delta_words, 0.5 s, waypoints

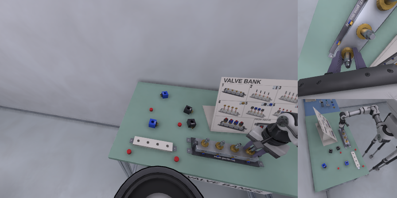R 461 552 207, -2 100 -1, -58 0 82, 30. Base. Camera 614, 0 72 69, 100 0 0

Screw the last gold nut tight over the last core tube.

R right 5 away 3 cw 67 tipright 1 close 10 B500500500
